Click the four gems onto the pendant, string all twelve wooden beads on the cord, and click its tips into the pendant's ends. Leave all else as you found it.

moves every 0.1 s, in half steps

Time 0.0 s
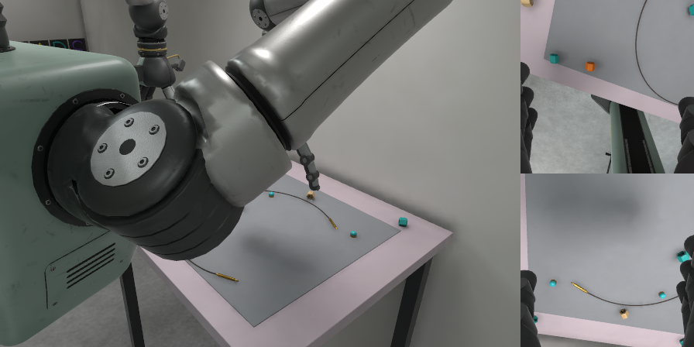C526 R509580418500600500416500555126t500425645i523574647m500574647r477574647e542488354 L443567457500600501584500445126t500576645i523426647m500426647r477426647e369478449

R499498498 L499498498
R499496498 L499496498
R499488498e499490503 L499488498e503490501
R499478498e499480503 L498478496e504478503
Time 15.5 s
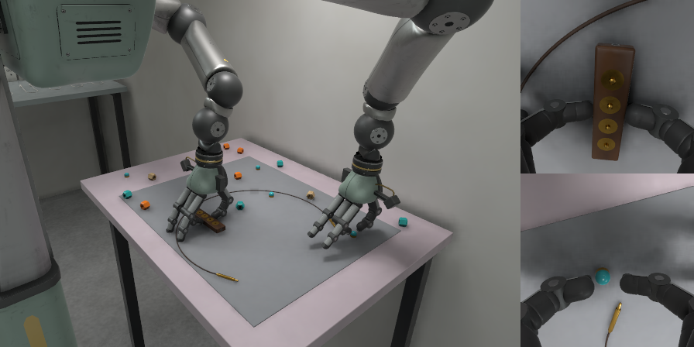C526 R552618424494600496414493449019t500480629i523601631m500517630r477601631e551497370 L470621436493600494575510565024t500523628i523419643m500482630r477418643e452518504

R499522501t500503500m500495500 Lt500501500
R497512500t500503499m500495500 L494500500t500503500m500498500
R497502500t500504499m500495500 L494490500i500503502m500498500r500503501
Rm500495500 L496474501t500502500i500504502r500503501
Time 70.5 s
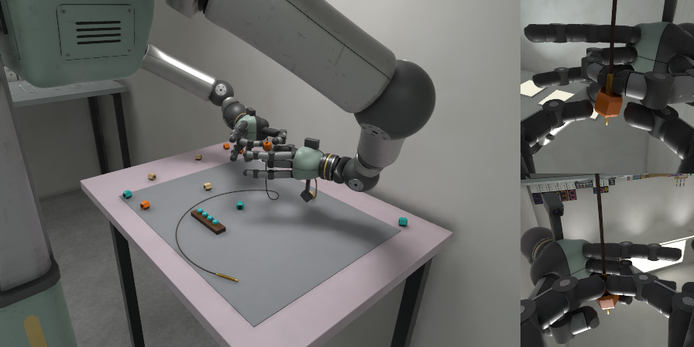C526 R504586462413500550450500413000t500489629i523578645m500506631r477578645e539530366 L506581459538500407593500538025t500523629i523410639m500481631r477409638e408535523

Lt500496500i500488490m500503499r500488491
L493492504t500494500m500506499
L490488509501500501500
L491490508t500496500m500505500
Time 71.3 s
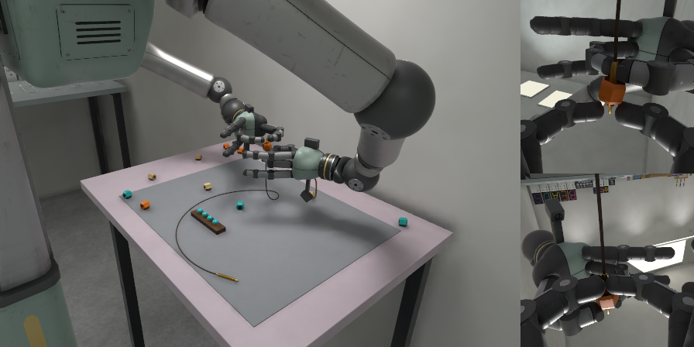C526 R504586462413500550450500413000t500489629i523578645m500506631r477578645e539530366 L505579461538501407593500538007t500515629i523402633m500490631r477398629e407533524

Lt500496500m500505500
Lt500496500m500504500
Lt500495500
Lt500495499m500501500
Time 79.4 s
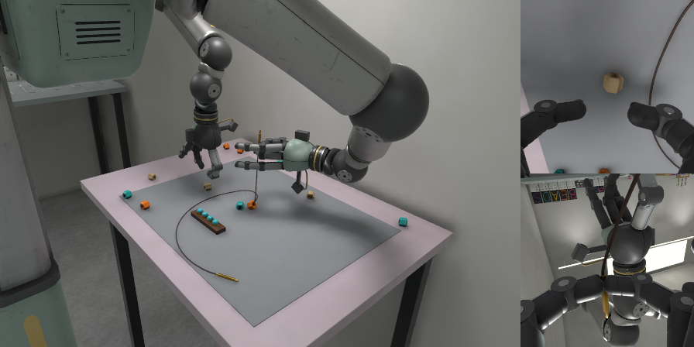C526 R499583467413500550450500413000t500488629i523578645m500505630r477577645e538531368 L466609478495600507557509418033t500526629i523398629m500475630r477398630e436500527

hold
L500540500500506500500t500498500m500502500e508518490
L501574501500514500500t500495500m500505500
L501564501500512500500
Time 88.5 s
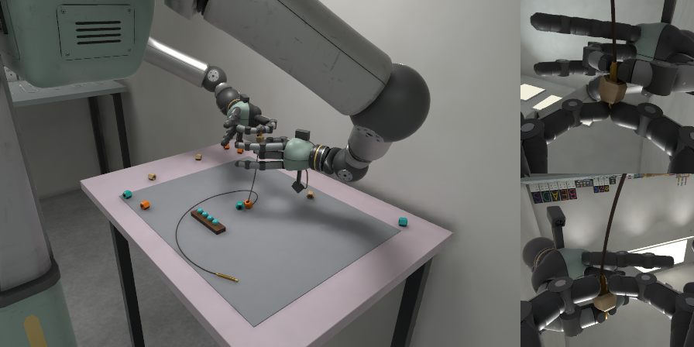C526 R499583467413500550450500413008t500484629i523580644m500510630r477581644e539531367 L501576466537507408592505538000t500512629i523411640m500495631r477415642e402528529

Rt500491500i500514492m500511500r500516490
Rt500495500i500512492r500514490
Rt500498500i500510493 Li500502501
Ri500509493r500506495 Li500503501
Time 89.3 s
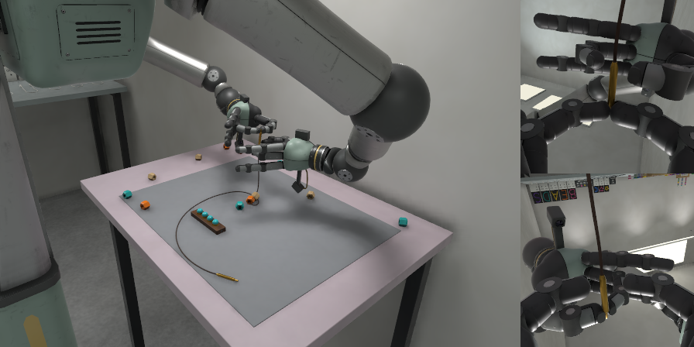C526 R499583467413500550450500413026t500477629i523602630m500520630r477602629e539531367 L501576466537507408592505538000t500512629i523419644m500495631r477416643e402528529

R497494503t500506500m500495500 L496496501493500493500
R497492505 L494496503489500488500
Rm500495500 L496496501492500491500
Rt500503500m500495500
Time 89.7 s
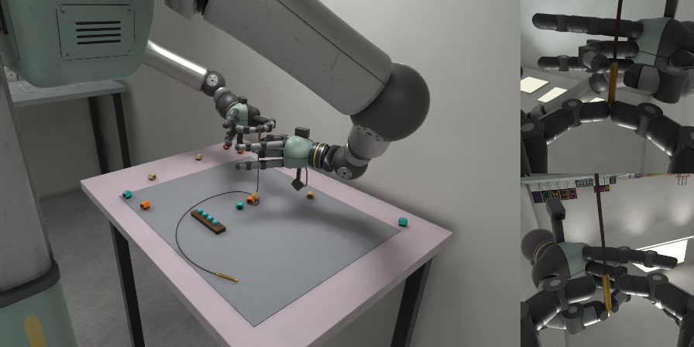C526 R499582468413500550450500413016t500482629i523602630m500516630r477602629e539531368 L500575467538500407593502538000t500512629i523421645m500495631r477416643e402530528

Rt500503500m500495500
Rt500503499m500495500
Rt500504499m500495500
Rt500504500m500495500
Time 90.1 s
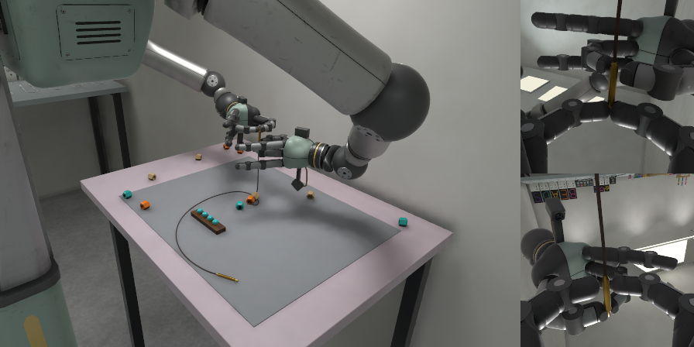C526 R499582468413500550450500413007t500485629i523602630m500510630r477602629e539531368 L500575467538499407593502538000t500512629i523421645m500495631r477416643e402530528

Rt500504500m500495500
Rt500504500m500495500
Rt500504500m500497500
Rt500504500
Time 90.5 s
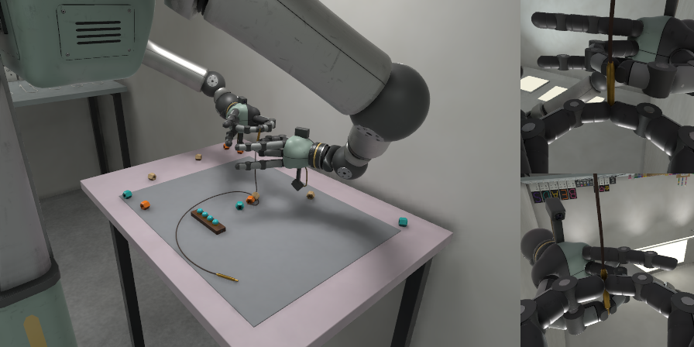C526 R499582468413500550450500413000t500489629i523602630m500506631r477602629e539531368 L500575467538499407593502538000t500511629i523421645m500496630r477416643e402530528

Rt500501499m500497498
Rt500502497i500496503m500494496r500496504
Ri500494505m500495497r500494505
Rt500503498i500494505m500495497r500494505
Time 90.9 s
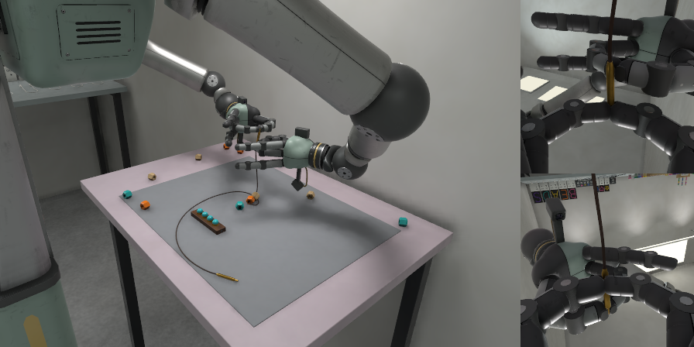C526 R499582468413500550450500413000t500490628i523599632m500504630r477599632e539531368 L500575467538499407593502538000t500511629i523421645m500496630r477416643e402530528

Ri500494505m500495498r500495504
Ri500494505r500495504
Ri500496503 Lt500497498i500501500m500505497r500497498
R497496497i500499501 L499496499t500499499i500501500m500502499r500499499
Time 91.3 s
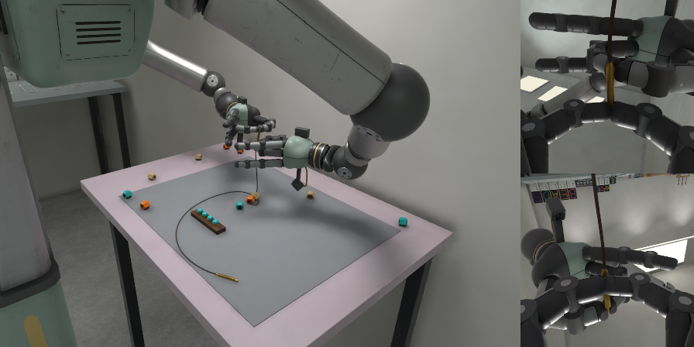C526 R499582468413500550450500413000t500490628i523593637m500503630r477593637e539531368 L500575467538499407593502538000t500511629i523422645m500496630r477416643e402530528

R499494499i500502499 L499494499t500501500i500499500m500499500r500499500
R499494499r500501499 L499494499i500499500
Ri500502498m500495497r500500499 Lt500501500m500499500
Rt500504498i500501499m500494496r500498501 Lt500504500i500490494m500493500r500491494
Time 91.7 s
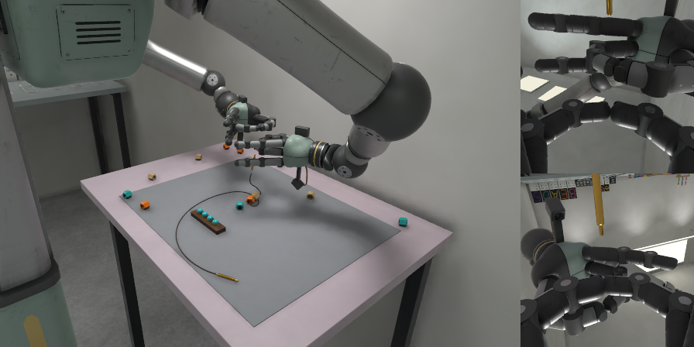C526 R499581468413500550450500413000t500490628i523592638m500503630r477592637e539531367 L500574467538499407593502538000t500512629i523421645m500495630r477416643e402530528

Rt500505498i500499500m500493496r500494504 Lt500507500i500484490m500490500r500490493
Ri500499500r500493504 Lt500510500i500482488m500488500r500491493
Rm500493496r500493504 L496498501t500512501i500486490m500488500r500490493
Ri500502499r500494503 L492498510t500511501m500489500r500490492
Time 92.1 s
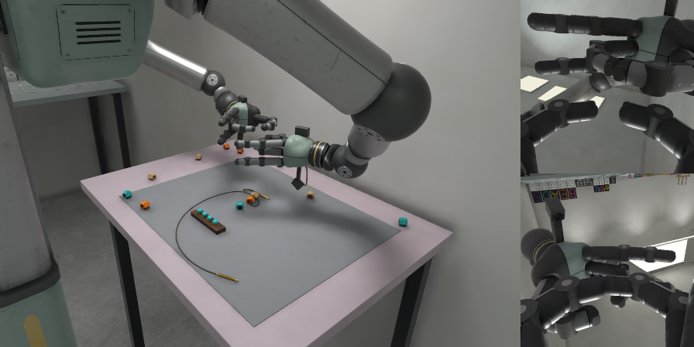C526 R499581468413500550450500413000t500490629i523586642m500503630r477585641e539531367 L500574467538499407593502538020t500521629i523403633m500483630r477405636e401529528

Rr500494503 L487498522t500507501i500495496
Rt500503499i500501499m500496498r500493503 L479500540t500503500
Rt500501499i500503498m500498499r500499501 L465504548503500506500t500500499r500498498
Ri500505496r500505498 L429516532507498529500i500499499
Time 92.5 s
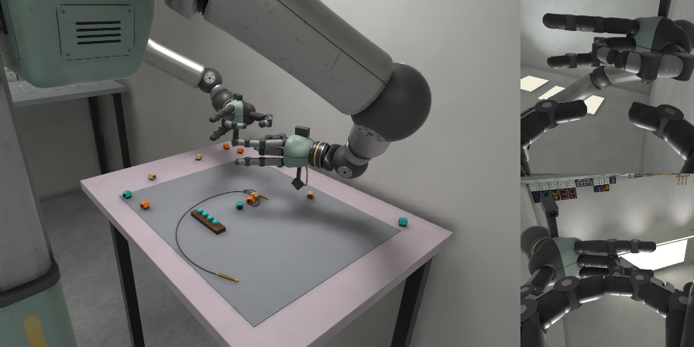C526 R499581468413500550450500413000t500490629i523586642m500504630r477579644e539531367 L496575475538501407593503538033t500527629i523398630m500476630r477398630e399526530

Rt500501499i500508494m500498499r500508496 L399526507513494553500
Rt500501499i500507495r500507496 L393530480517488573500e404460519
Ri500507495r500505497 L404526462521482586500
Rt500501499r500504497 L417526456524474589500
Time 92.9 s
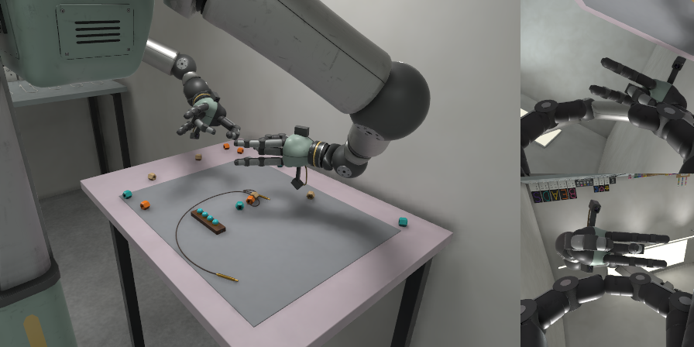C526 R499581468413500550450500413000t500489629i523591639m500504630r477588640e539531367 L475582473538531413577542548033t500526628i523398629m500476630r477398629e378518534

Ri500505496m500498498 L426524459524466586500
R501498499 L431522462525458582500
L430522464528452579500
Rr500501500 L430522464530444572500
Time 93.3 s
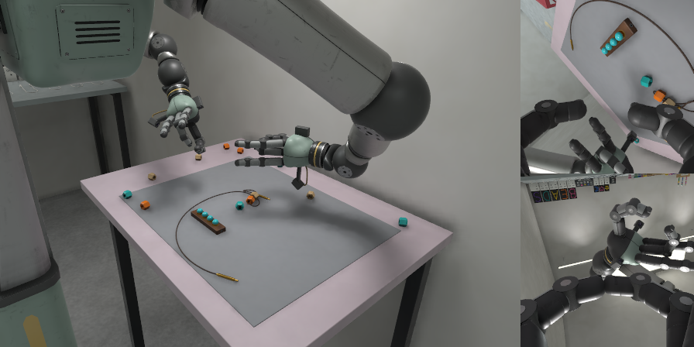C526 R499581468413500550450500413000t500489629i523592638m500504630r477590638e539531368 L459588465530568433522563574033t500526628i523398629m500476630r477398629e369513534

Rt500501499r500501500 L437524465530438567500e525506504
L460524477531438555500e562518506
L485522489531442547500
L495526486528444540500
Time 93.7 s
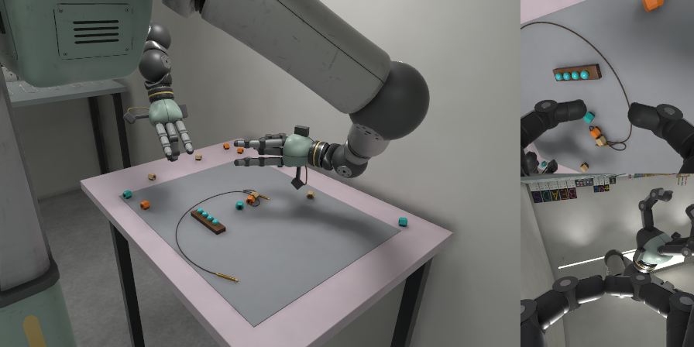C526 R499581468413500550450500413000t500489628i523592638m500504630r477591638e539531368 L449593461519591463462541583033t500526628i523398629m500476630r477398629e380517535

Rm500499499 L493530474527448530500
L489530464527452524500e653526476
L471534462524456521500e659500470
Rm500498499 L439542468522464515500e625492471
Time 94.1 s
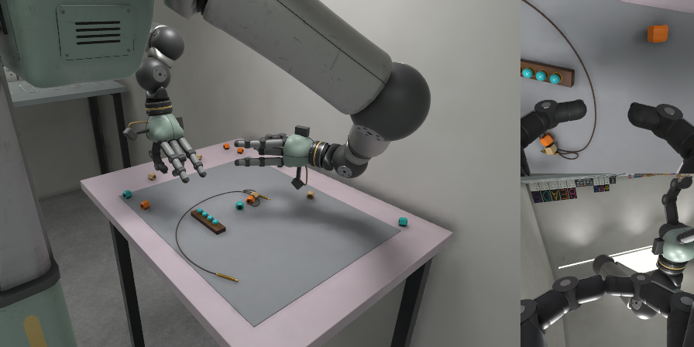C526 R499581468413500550450500413000t500489628i523592638m500504630r477591638e539531367 L446601454510599487429517568033t500526628i523398629m500476630r477398629e410522530

L420544477515476511500e575496476
L423534489507486505500e533492492
L441522497e505488503
L470510500
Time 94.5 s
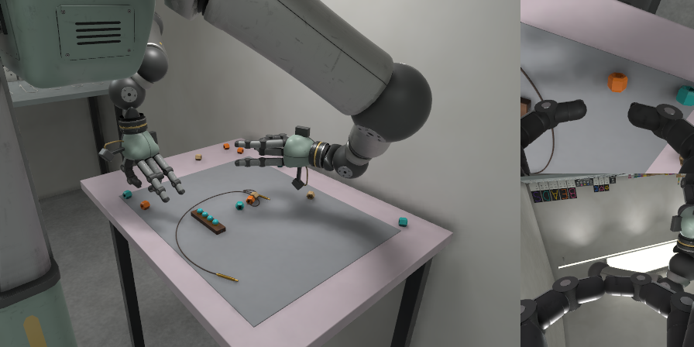C526 R499581468413500550450500413000t500489628i523592638m500504630r477591638e539531367 L431608452508600495420509560033t500526628i523398629m500476630r477398629e420521527

hold
hold
hold
hold
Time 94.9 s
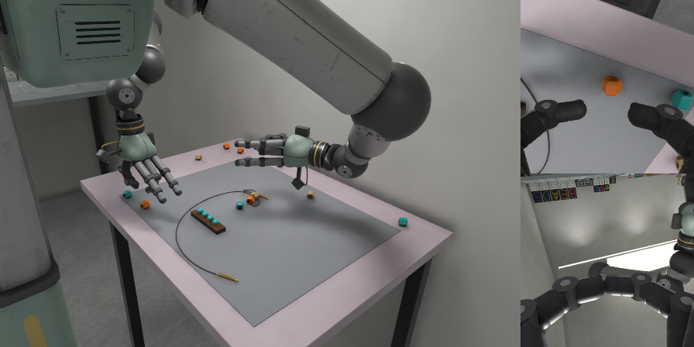C526 R499581468413500550450500413000t500489628i523592638m500504630r477591638e539531368 L431609452507600495420509560033t500526628i523398629m500476630r477398629e419521528

L499540499t500499500m500501500
L500576500t500495500m500505500
L499566501
L500536500m500505500e483510499
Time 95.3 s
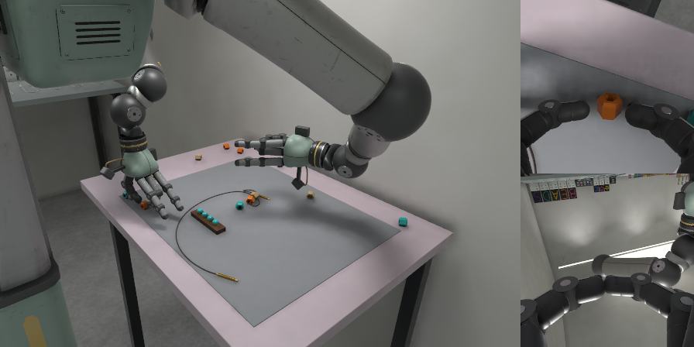C526 R499581468413500550450500413000t500489628i523592638m500504630r477591638e539531367 L431620452507600495420508560026t500523628i523398629m500479630r477398629e412527527

Rm500497499 L499514499t500497500m500505500
Lm500505500
L499502499500500500500t500498501
Rt500502500 Lt500502501m500501500
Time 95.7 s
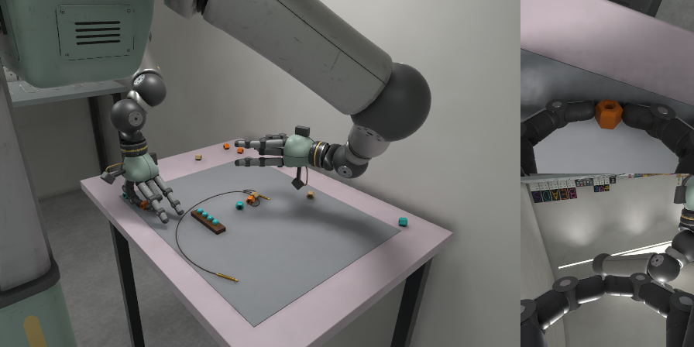C526 R499581468413500550450500413000t500489628i523592638m500504630r477591638e539531367 L431622452507600495421508560019t500521628i523398629m500483631r477398629e412527527

Lt500501500i500501501m500503498r500501501
Rm500498499 Lt500498500i500504504m500506497r500505504
Lt500497499i500506505m500507496r500506505
L499498499i500506505m500506497r500506505
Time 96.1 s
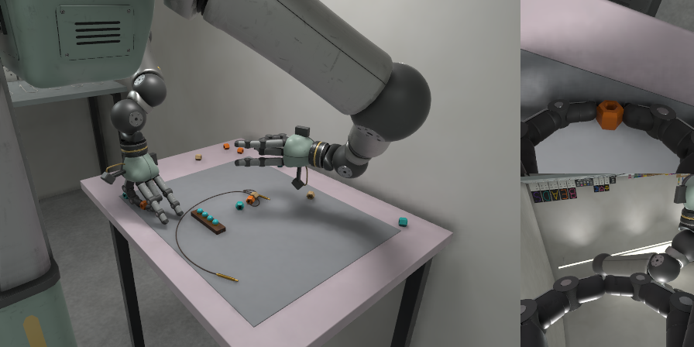C526 R499581468413500550450500413000t500490629i523592638m500504630r477591638e539531367 L431622452507600495421508560018t500521627i523401632m500485629r477401632e412527527

Rt500501499 L499484499t500495499i500506505m500507497r500506505
L504466499499502499500i500506505m500505499r500507505
L524438506495510497500t500495499i500507505r500507504
L545420514490518495500m500506499r500507504
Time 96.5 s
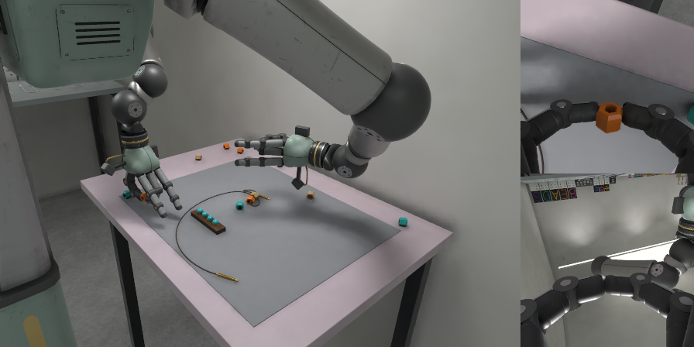C526 R499581468413500550450500413000t500490629i523592638m500504630r477591638e539531367 L433615452508599493423511562015t500519628i523408638m500487629r477409638e413523529

L550428520482530489500t500495498m500507498r500507504
L547444522475542482500t500494498i500504502r500507504
L547452525472550474500t500495498i500504502r500507504
L550456525471556467500t500496499i500504502m500505498r500506503e397446526
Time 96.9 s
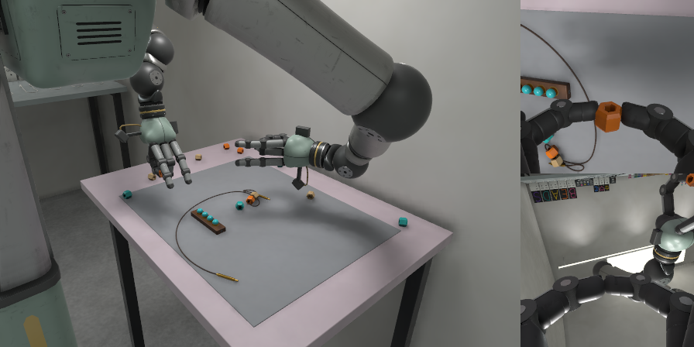C526 R499581468413500550450500413000t500490629i523592638m500504630r477591638e539531367 L444601457514595474446530579014t500519628i523414641m500487630r477417643e397509538

L557458524470558460500t500497499i500504502m500504499r500503502
L562458525469560453500t500498499i500502501m500503499r500498499
L562460527470560446500i500498499m500502499r500494497
L561460529472558439500t500498499i500494496m500502499r500491495
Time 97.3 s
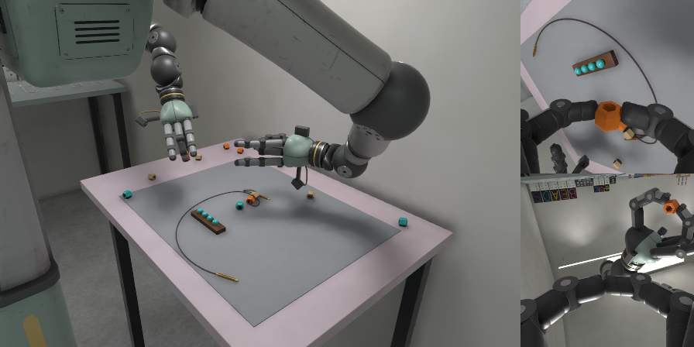C526 R499581468413500550450500413000t500490629i523592638m500504630r477591638e539531368 L458592462526579444499558582016t500519629i523416642m500486631r477418643e382502539

L561460526472554433500i500492495r500491495
L561460526473548428500t500499499i500492495r500492495
L562460525476542425500t500498499r500494496
L562460525477536421500m500503499e536522498
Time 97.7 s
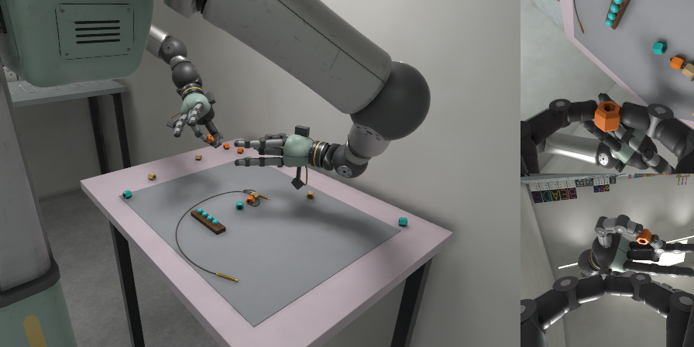C526 R499581468413500550450500413000t500490629i523592638m500504630r477591638e539531368 L472583468534549420557557559016t500519628i523407637m500486631r477408637e382504539

L567456523479530420500t500497499i500501500m500504498r500499500e547528495
L574452525479524417500i500502502m500505498r500503502e556536490
L580450523479516420500i500504502r500503502
L579456499485508435500i500504502r500501501
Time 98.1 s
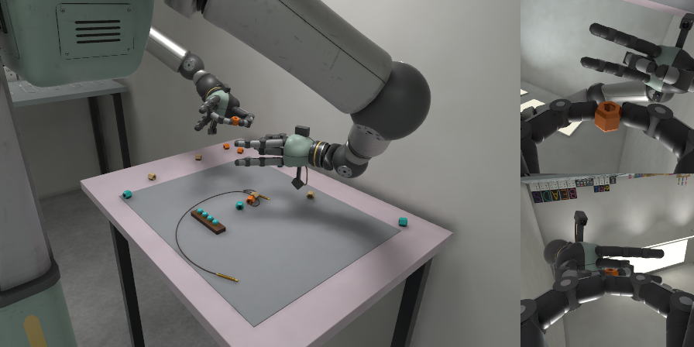C526 R499581468413500550450500413000t500490629i523592638m500504630r477591638e539531367 L488572474537513408590517539015t500519629i523409638m500486631r477409638e393511537

L574466471490502456500i500501500r500502501
L555478453493500477500i500501500m500504499r500501500
L531492448i500499500m500503499r500499499
L512498465t500498499i500499499r500499499
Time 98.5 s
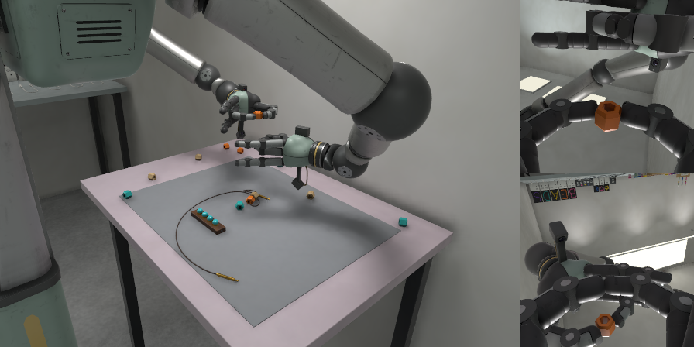C526 R499581468413500550450500413000t500490629i523592638m500504630r477591638e539531367 L501567466537500407593500537016t500519629i523411639m500486631r477409638e403519533

Li500497498m500503499r500499499
Li500496498m500502499r500498499
Li500495497r500496498
R502498493t500501499i500504497m500498499 L496498501t500499500i500497498r500496497
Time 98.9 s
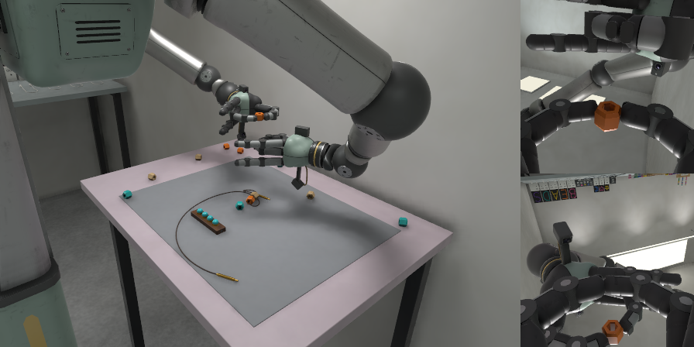C526 R499581468413500550450500413000t500490629i523592638m500504630r477591638e539531367 L501567464538500407593500538016t500519629i523405636m500485631r477406636e403519533

R527498465t500498499m500502499r500503498 L479498516i500496497
R549498440t500494500i500504497m500509500r500508494 L458498535t500498499r500497497
R535498455t500491501i500509492m500513501r500511492 L438498553m500503499r500495496
R509498484t500493501i500508493m500511501r500509493 L424498568i500498498
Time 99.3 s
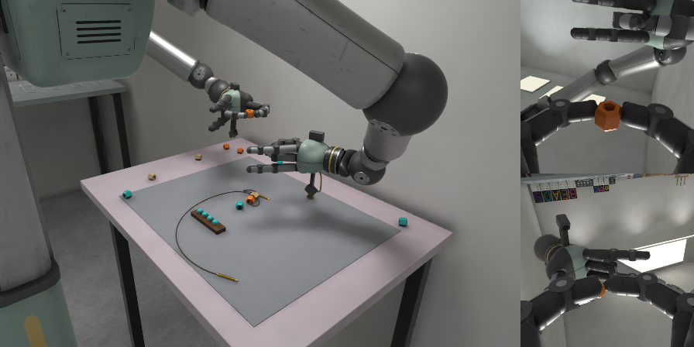C526 R506581459414500550450500414009t500485629i523595635m500511630r477598633e541527363 L493567472538500407593500538016t500519629i523403634m500485631r477406637e396516535

Ri500507494 L417498575m500504499r500496497
R496498501t500498500i500507494 L415500576t500497499m500504498r500498498
Ri500504496 L423498570i500499499r500499499
Ri500503497 L429498561t500498499
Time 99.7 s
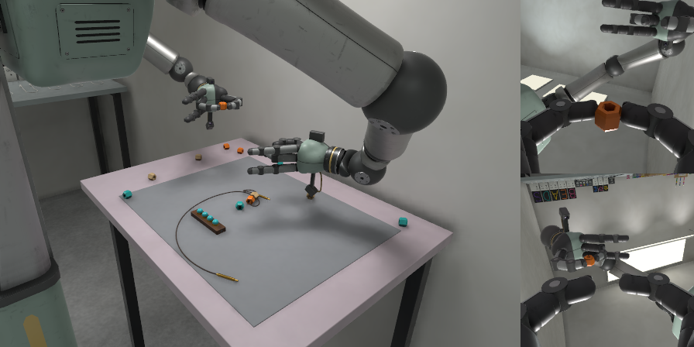C526 R506581460413500550450500413019t500481629i523602630m500517631r477602629e541527363 L476567488538500407593500538015t500519629i523406637m500486631r477404635e383509538

Ri500501499 L444498548i500497497m500503499r500502501
L458498537i500496497m500502499r500502501
Rt500501500 L476498519i500495496
Rm500499500 L491498505r500499499
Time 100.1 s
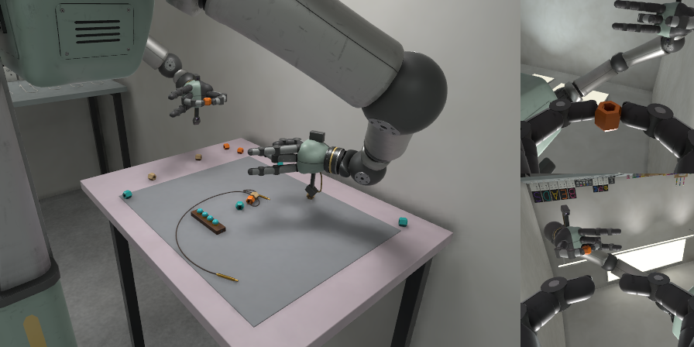C526 R506581459413500550450500413019t500481629i523603629m500517631r477603629e541527363 L466567497538500407593500538016t500519629i523405636m500486631r477406636e378506538

Lm500503499
R500498497 Lm500504499r500500501
Li500498499r500502502
Lr500503502
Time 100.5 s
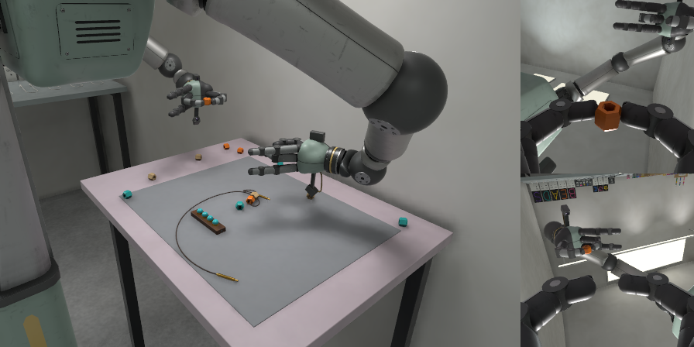C526 R506581459413500550450500413018t500482629i523603629m500517631r477603629e541527363 L466567497537500407593500537016t500519629i523404635m500486631r477404635e378506538

L500500497m500503499r500499499
R500498497 Lr500495496
Li500501500m500502499
L499498496r500494495
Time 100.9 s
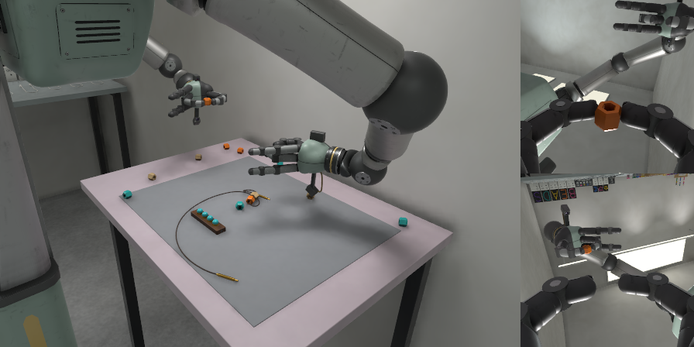C526 R506581459413500550450500413018t500482629i523603629m500517631r477603629e541527363 L466567497537500407593500537016t500519629i523404634m500486632r477406637e378506538

Lt500499500
Li500499499r500495496
R499508499493502501500 Li500498499r500494495
R497524503480502502500 Li500498499
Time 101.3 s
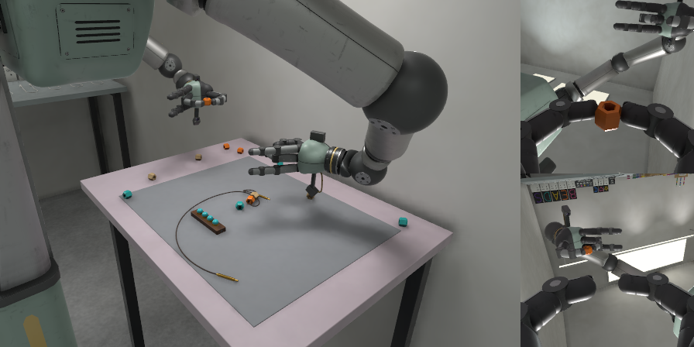C526 R507582459414501551449498414018t500482629i523603629m500517631r477603629e541527363 L466567497537500407593500537016t500519629i523403634m500485632r477404635e378506538

R497532505457504503500 Li500498499
R500530506429508505500
R498524504412514507500
R498520504408522505500 Li500499499
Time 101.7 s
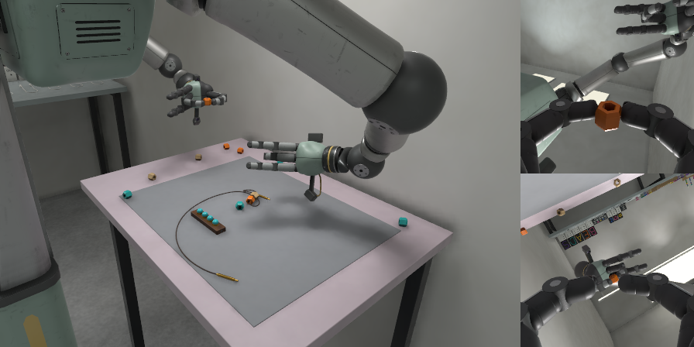C526 R506589461416522550445458428018t500482629i523603629m500517631r477603629e541527363 L466567497537500407593500537016t500520629i523401633m500485631r477403634e378506538

R499518501411528505500
R497516503412534504500
R497516503413542502500
R498516504415548501500
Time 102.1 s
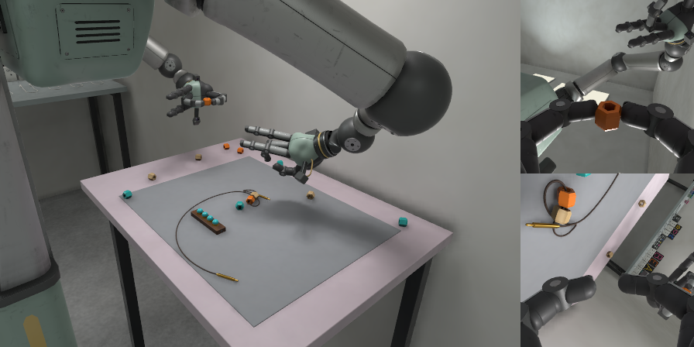C526 R506594462428552545436425484018t500482629i523603629m500517631r477603629e541527361 L466567497537500407593500537016t500520629i523400632m500485631r477403634e378506538

R498516504421554499500
R497514505425558497500e504496526
R496516504429564496500
R496516504435568494500
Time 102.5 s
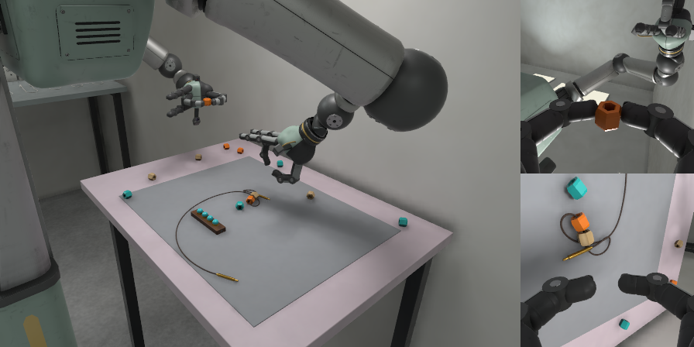C526 R506598463447577535444437553017t500482629i523603629m500517631r477603629e542527365 L466567497537500407593500537016t500520629i523400632m500485631r477403634e378506538

R496516504440572490500
R496518504445576487500
R494518505450580483500e495492566
R494520505456584481500e503470581
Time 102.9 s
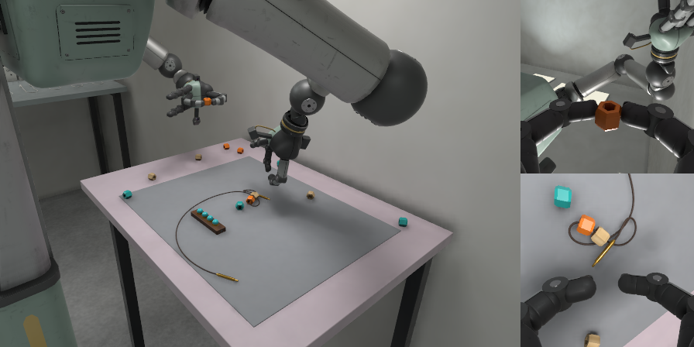C526 R506603464471593523484472595017t500482629i523603629m500517631r477603629e540527376 L466567497537500407593500537016t500520629i523400632m500485631r477403634e378506538

R495520507464582478500e505452589
R497522505471578477500e501446596
R498520504478568479500e491452592
R497518503485556481500e483468577
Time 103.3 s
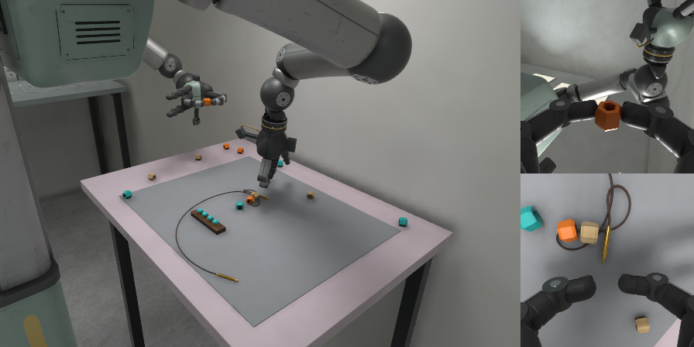C526 R506608466496599510537492593017t500482629i523603629m500517631r477603629e540517396 L466567497537500407593500537016t500520629i523400632m500486631r477403634e378506538

R499512501491538487500e482486551
R499506499
hold
hold
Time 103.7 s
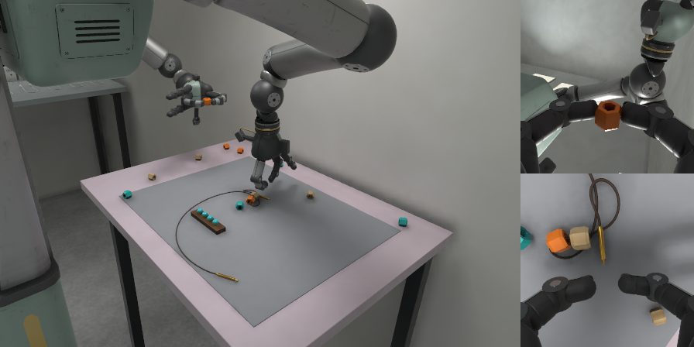C526 R506610466504600505552493585017t500482629i523603629m500517631r477603629e538515402 L466567497537500407593500537016t500520629i523400632m500486631r477403634e378506538

hold
R496528498m500499500
R496554498t500502499i500498502m500495498r500499501
R497550497t500501500i500499500m500499500r500499500
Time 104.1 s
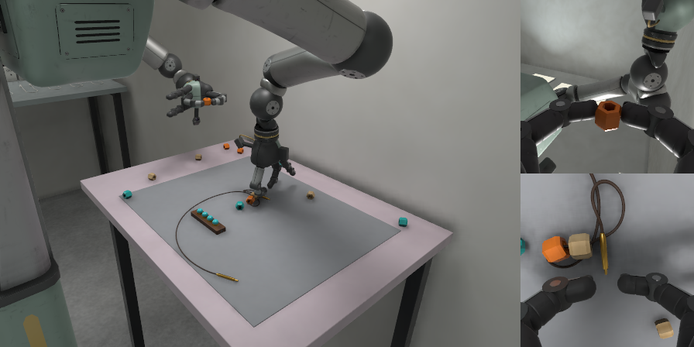C526 R505616466503600505551494585016t500482629i523602629m500515630r477603629e536519402 L466567497537500407593500537016t500520629i523400632m500485631r477403634e378506538

R497530497501500499500
R491514502i500501499r500501499
R484502506i500502498r500502498
R481498509
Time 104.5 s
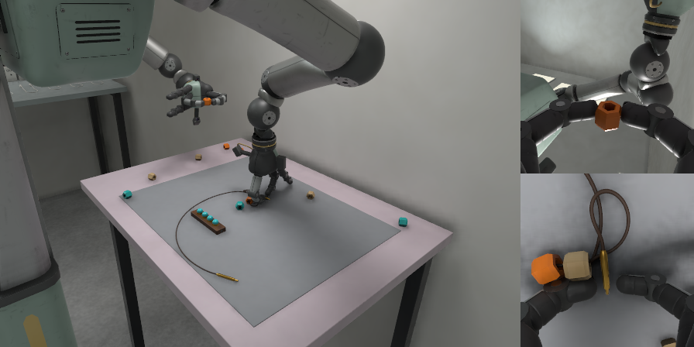C526 R504621467504600506551493586015t500482629i523599632m500515630r477600632e534521404 L466567497537500407593500537016t500520629i523400632m500486631r477403634e378506538

R481498509i500504496r500504496
R480498510i500504496r500504496
R478498509
hold
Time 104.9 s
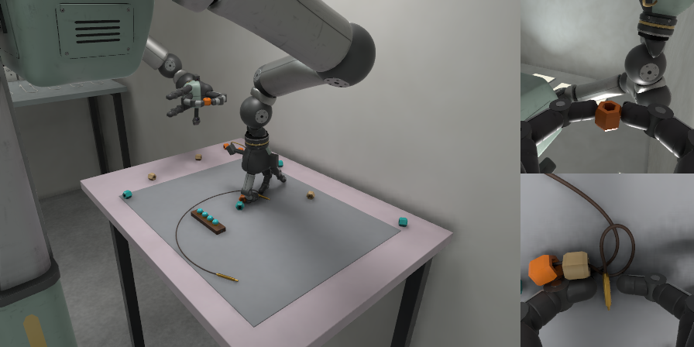C526 R499621470504600506551493585015t500482629i523599632m500515631r477599632e532522407 L466567497537500407593500537016t500520629i523400632m500486631r477403634e378506538

R499498499
hold
hold
hold
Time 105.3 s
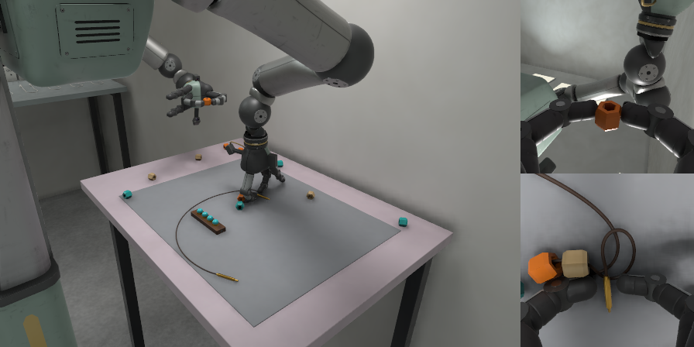C526 R499621470504600506551493585015t500482629i523599632m500515631r477599632e532522407 L466567497537500407593500537016t500520629i523400632m500486631r477403634e378506538

R500498497
R502498496
R507500493
R513500491
R510502491 L500498497
